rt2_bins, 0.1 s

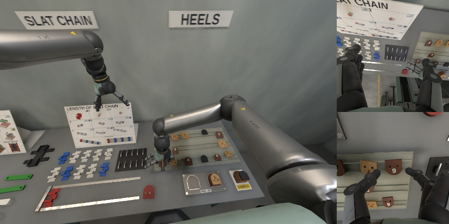R 419 -18 860, 0 1 -100, 0 100 1, 54, tips 0 -37 144, 23 103 129, 0 35 146, -23 100 131. L 640 222 1147, 0 0 -100, 0 -100 0, 126, tips 0 76 145, 23 -74 147, 0 -74 147, -23 -74 147. Base. Camera 138 -11 1542, 71 -10 -69, -14 -99 0

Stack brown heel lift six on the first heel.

0 130 129 123 128 128 128 163 128 131 128 128 126 129 128 122 127 128 127 129 128 128 128 128 128 128 0 128 128 128 128 128 128 128 128 128 128 128 128 128 128 128
